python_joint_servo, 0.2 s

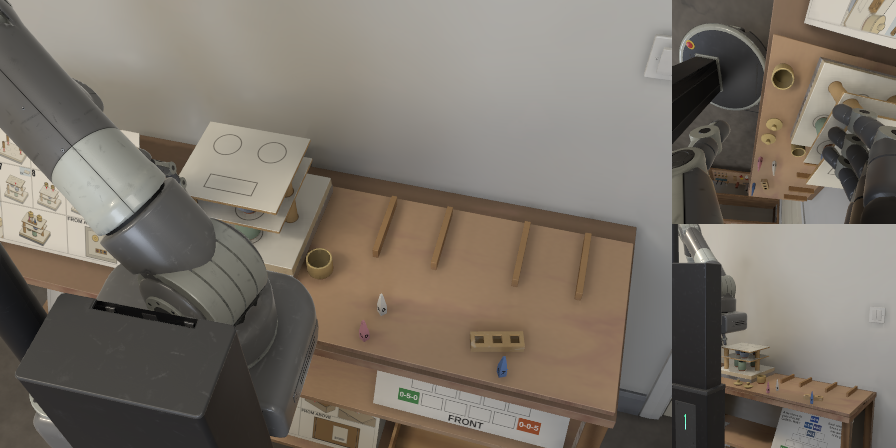R joints -73 41 -27 118 0 41 24, 370 279 228, 3 -27 -96, 99 12 0, 123, tips 0 -80 177, 30 66 178, 0 66 178, -30 64 178. Torso joints 931. Camera -404 -336 1302, 60 21 -77, 25 -97 -7
arm.servo_j([-1.266, 0.723, -0.465, 2.063, -0.002, 0.710, 0.411])
arm.gripper.move(0.123)
arm.move_thumb(0.000, -0.080, 0.177)
arm.move_index(0.030, 0.066, 0.178)
arm.move_middle(0.000, 0.066, 0.178)
arm.move_ring(-0.030, 0.064, 0.178)
torso.move(0.931)

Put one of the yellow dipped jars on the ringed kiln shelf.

arm.servo_j([-1.251, 0.813, -0.421, 2.041, 0.043, 0.639, 0.435])
arm.gripper.move(0.105)
arm.move_thumb(0.000, -0.070, 0.176)
arm.move_index(0.030, 0.055, 0.178)
arm.move_middle(0.000, 0.055, 0.178)
arm.move_ring(-0.030, 0.052, 0.178)
